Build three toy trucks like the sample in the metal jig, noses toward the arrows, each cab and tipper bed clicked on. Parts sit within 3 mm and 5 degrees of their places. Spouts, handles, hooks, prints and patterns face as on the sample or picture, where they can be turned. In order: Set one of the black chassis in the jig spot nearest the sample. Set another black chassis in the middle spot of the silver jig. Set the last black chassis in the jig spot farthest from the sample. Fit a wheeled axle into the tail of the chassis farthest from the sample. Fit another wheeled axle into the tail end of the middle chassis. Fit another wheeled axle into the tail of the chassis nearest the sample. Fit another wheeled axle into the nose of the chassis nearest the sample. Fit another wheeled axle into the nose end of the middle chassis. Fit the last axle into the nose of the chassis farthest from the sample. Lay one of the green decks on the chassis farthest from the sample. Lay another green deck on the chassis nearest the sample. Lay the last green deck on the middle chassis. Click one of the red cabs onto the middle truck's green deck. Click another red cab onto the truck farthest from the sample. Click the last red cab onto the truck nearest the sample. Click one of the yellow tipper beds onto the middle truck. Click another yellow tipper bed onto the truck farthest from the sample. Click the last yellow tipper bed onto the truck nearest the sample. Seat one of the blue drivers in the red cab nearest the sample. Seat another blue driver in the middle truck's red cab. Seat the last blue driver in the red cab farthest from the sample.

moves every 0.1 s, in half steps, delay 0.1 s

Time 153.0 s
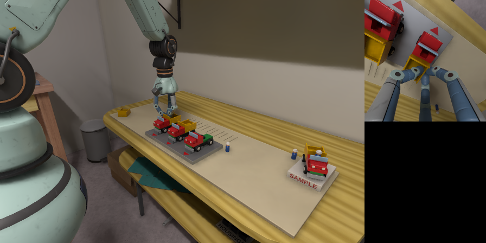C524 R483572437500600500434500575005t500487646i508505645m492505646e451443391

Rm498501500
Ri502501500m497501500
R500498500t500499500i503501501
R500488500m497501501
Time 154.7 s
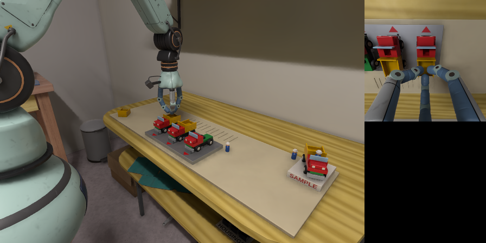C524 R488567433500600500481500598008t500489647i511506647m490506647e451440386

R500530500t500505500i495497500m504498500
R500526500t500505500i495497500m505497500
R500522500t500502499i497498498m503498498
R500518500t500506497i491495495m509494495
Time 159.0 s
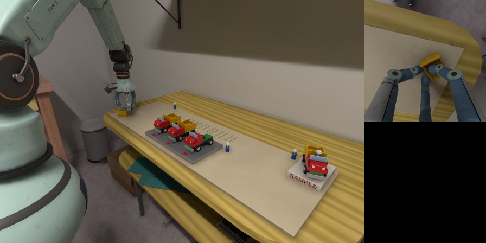C524 R434582477500600500460500592015t500484646i514508646m487508646e428458415

R500502500
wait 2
Rt500504500i496497500m504498500
hold
Rm504497500
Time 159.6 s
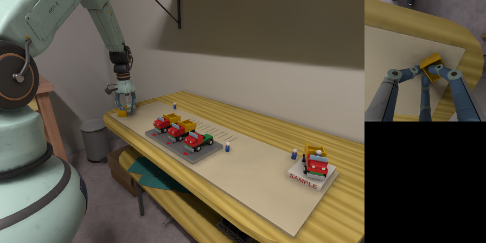C524 R434583477500600500461500592014t500485646i513508646m487508647e428459416

Rt500504501i496498500m504497500
Ri496498500m504497500
Rt500505500i500500499m505497500
Rt500502499i498499499m502499499
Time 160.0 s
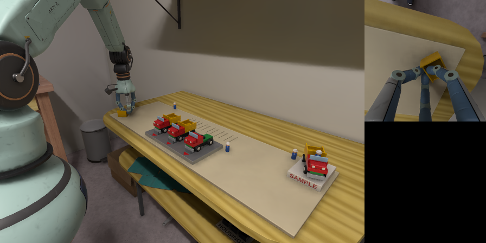C524 R434583477500600500461500592005t500490647i510506647m491505647e428459416

Rt500507496i490494494m509495494
Rt500511493i483490490m515492489
Rt500514492i480489487m518490487
R501488498m517491488
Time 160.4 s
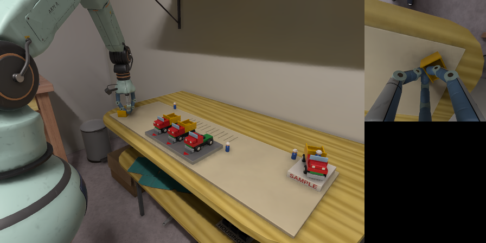C524 R434583477500600500461500592001t500492646i509505646m493503646e428459416

R504466495
R516440485500504500500i481489487m517492488
R535420469500508500500i481488487m518492488
R554416453500514500500t500513492i480488486
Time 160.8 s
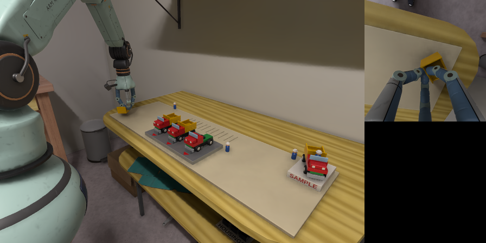C524 R436576476500600500462500592000t500493646i508505646m494503646e429454412

R570428437498518499500t500514492m519491488
R579448429498520499500
R585466423499520502500
R589480421499520502500
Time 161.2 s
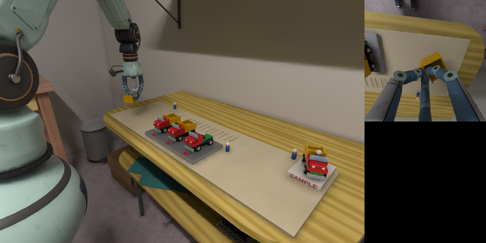C524 R450561463500600501473499596000t500493646i508505646m494503646e434442398

R590492420498522499500
R589498419498522499500
R589500419498522499500m519492487
R590500420498522499500
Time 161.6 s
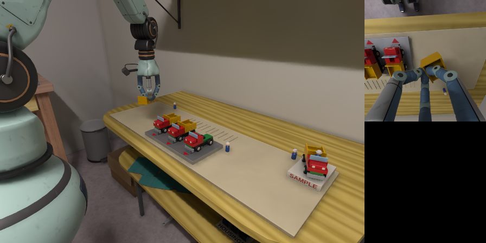C524 R469558445500600501489499599000t500493646i508505646m494503646e441436387

R590500420498522499500
R590500417498522499500
R589500419498522499500
R590500420498522499500
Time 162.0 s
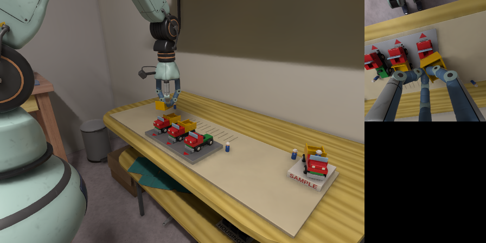C524 R488558427500600501506499600000t500493646i509505646m494503646e448435379

R590500420498522499500
R590506420498522499500
R586514422498520499500
R574528432498518499500
